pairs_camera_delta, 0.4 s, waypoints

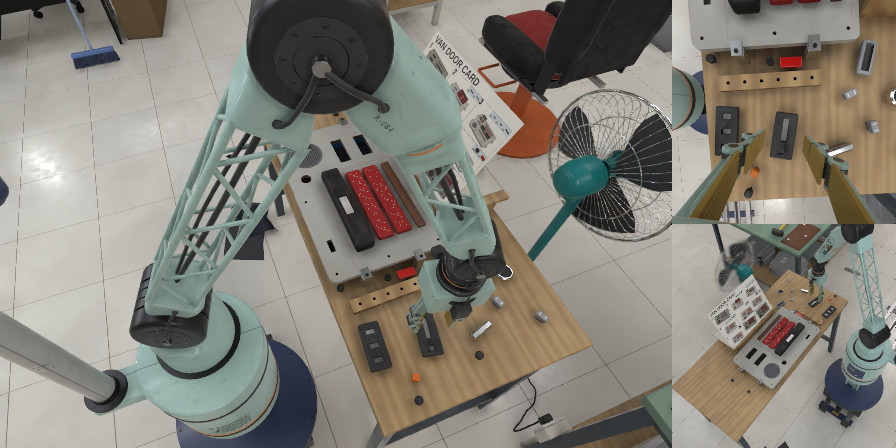R 229 227 988, -2 55 83, 99 -13 10, 74. Base. Camera 1036, 0 -57 -82

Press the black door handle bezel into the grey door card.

position x=+1 y=+10 z=+11 rotation rx=-1.1 ry=+0.5 rz=-0.4 | base forward=+0 left=+0 turn_left=+0.0
